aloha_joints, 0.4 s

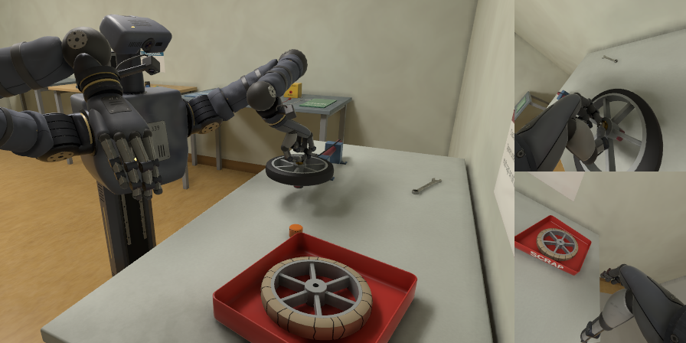R joints 126 51 -96 106 87 -84 56, 530 -210 222, 0 0 -100, 100 0 0, 96, tips 15 -12 123, 21 106 124, 4 106 125, -13 107 122, -28 104 102. L joints 133 46 -121 122 92 -110 141, 437 292 112, 1 5 -100, -21 -98 -5, 2, tips 18 -34 106, 19 -58 108, 7 -44 66, -10 -40 59, -21 -40 54. Torso joints 500. Base. Camera 1069 -427 434, -70 62 -35, 66 75 0
[2.328, 0.804, -2.116, 2.128, 1.598, -1.917, 2.460, 0.02, 0.018, -0.034, 0.106, 0.019, -0.058, 0.108, 0.007, -0.044, 0.066, -0.010, -0.040, 0.059, -0.021, -0.040, 0.054, 2.194, 0.886, -1.670, 1.855, 1.524, -1.463, 0.972, 1.00, 0.015, -0.012, 0.123, 0.021, 0.106, 0.124, 0.004, 0.106, 0.125, -0.013, 0.107, 0.122, -0.028, 0.104, 0.102, 0.500, 0.000, 0.000, 0.000]

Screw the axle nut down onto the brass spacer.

[2.386, 0.967, -2.113, 2.284, 1.390, -1.758, 2.047, 0.00, 0.018, -0.039, 0.103, 0.019, -0.053, 0.105, 0.007, -0.045, 0.063, -0.010, -0.041, 0.057, -0.021, -0.041, 0.052, 2.196, 0.886, -1.669, 1.854, 1.526, -1.464, 0.971, 1.00, 0.015, -0.012, 0.123, 0.021, 0.106, 0.124, 0.004, 0.106, 0.125, -0.013, 0.107, 0.122, -0.028, 0.104, 0.102, 0.500, 0.000, 0.000, 0.000]
